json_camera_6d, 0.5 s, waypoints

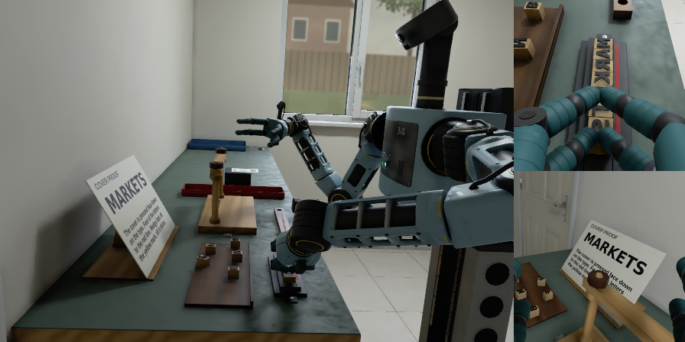R -4 -118 1212, -65 19 -74, -75 -34 57, 112, tips 19 -66 131, 19 66 131, -19 66 131, -19 -66 131. L 69 187 822, -9 45 89, 100 3 9, 0, tips 19 7 132, 19 -7 132, -19 -8 131, -19 6 132. Base. Camera 403, 5 -98 -19
{"right": {"position": [-0.004, -0.118, 1.212], "rotation": [0.145, -0.922, -0.360, -0.750, -0.339, 0.567], "gripper": 0.112, "thumb": [0.019, -0.066, 0.131], "index": [0.019, 0.066, 0.131], "middle": [-0.019, 0.066, 0.131], "ring": [-0.019, -0.066, 0.131]}, "left": {"position": [0.069, 0.187, 0.822], "rotation": [-0.014, -0.893, 0.450, 0.995, 0.030, 0.090], "gripper": 0.000, "thumb": [0.019, 0.007, 0.132], "index": [0.019, -0.007, 0.132], "middle": [-0.019, -0.008, 0.131], "ring": [-0.019, 0.006, 0.132]}, "base": [0.000, 0.000, 0.000]}

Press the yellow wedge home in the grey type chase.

{"right": {"position": [-0.004, -0.118, 1.212], "rotation": [0.146, -0.922, -0.359, -0.750, -0.340, 0.567], "gripper": 0.112, "thumb": [0.019, -0.066, 0.131], "index": [0.019, 0.066, 0.131], "middle": [-0.019, 0.066, 0.131], "ring": [-0.019, -0.066, 0.131]}, "left": {"position": [0.069, 0.192, 0.823], "rotation": [-0.014, -0.893, 0.450, 0.996, 0.030, 0.090], "gripper": 0.000, "thumb": [0.019, 0.003, 0.130], "index": [0.019, 0.001, 0.129], "middle": [-0.019, -0.002, 0.129], "ring": [-0.019, -0.001, 0.129]}, "base": [0.000, 0.000, 0.000]}
